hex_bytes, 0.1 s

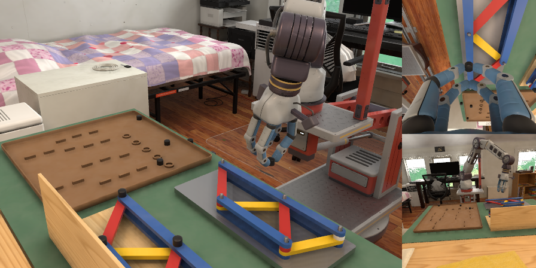R 135 382 742, -13 98 17, -79 0 -62, 12, tips 19 -14 147, 18 14 147, -18 6 146, -18 -6 146. Base. Camera 508, 0 42 91, 100 -1 0

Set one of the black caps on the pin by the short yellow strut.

92A8017C5800800800FFF800800800800800800800800800800800800800800800
